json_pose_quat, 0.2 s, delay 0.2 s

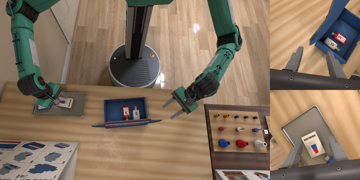R 574 -503 988, 10 19 -98, 87 -50 -1, 56. L 695 13 1077, 30 -57 -76, -88 -47 1, 50. Base. Camera 821 -217 1791, -32 11 -94, 13 99 7
{"right": {"position": [0.574, -0.503, 0.988], "rotation": [0.060, -0.861, -0.496, -0.092], "gripper": 0.056}, "left": {"position": [0.695, 0.013, 1.077], "rotation": [0.180, 0.805, -0.484, 0.292], "gripper": 0.050}, "base": [0.000, 0.000, 0.000]}

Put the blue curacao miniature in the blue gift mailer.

{"right": {"position": [0.561, -0.595, 0.971], "rotation": [0.076, -0.734, -0.670, -0.079]}}
